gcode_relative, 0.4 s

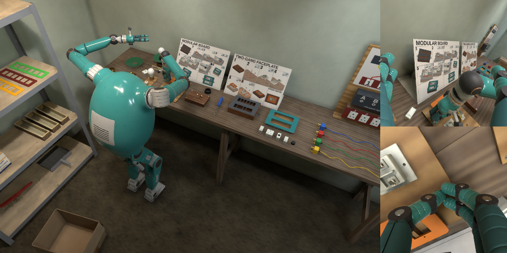R 535 57 851, 7 5 -100, 43 90 8, 0, tips 0 -6 145, 12 5 146, -12 6 147. L 533 213 1163, 64 -76 -7, -70 -62 35, 126, tips 0 75 145, 12 -74 147, -12 -74 147. Base. Camera -862 -991 2171, 58 35 -73, 51 -86 0

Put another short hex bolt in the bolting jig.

T1 G91 G1 X-0.9 Y-0.3 Z28.5
